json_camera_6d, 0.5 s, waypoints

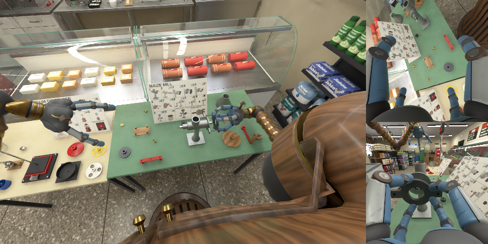R 203 -25 878, -98 14 -10, -12 -16 98, 64, tips 0 -59 177, 22 -3 176, -3 24 177, -60 3 178. L -382 1 619, 55 20 81, 40 79 -46, 195, tips 0 110 179, 110 0 179, 0 -110 179, -110 0 179. Base. Camera 900, 0 -57 -82
{"right": {"position": [0.203, -0.025, 0.878], "rotation": [-0.123, -0.976, -0.178, -0.122, -0.163, 0.979], "gripper": 0.064, "thumb": [0.000, -0.059, 0.177], "index": [0.022, -0.003, 0.176], "middle": [-0.003, 0.024, 0.177], "ring": [-0.060, 0.003, 0.178]}, "left": {"position": [-0.382, 0.001, 0.619], "rotation": [0.734, -0.578, -0.356, 0.400, 0.792, -0.461], "gripper": 0.195, "thumb": [0.000, 0.110, 0.179], "index": [0.110, 0.000, 0.179], "middle": [0.000, -0.110, 0.179], "ring": [-0.110, 0.000, 0.179]}, "base": [0.000, 0.000, 0.000]}

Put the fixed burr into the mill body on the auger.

{"right": {"position": [0.195, -0.024, 0.876], "rotation": [-0.122, -0.977, -0.176, -0.122, -0.161, 0.979], "gripper": 0.048, "thumb": [-0.001, -0.035, 0.170], "index": [-0.007, 0.018, 0.156], "middle": [0.018, -0.006, 0.158], "ring": [-0.024, -0.020, 0.164]}, "left": {"position": [-0.382, 0.001, 0.619], "rotation": [0.734, -0.579, -0.356, 0.400, 0.792, -0.461], "gripper": 0.195, "thumb": [0.000, 0.110, 0.179], "index": [0.110, 0.000, 0.179], "middle": [0.000, -0.110, 0.179], "ring": [-0.110, 0.000, 0.179]}, "base": [0.000, 0.000, 0.000]}
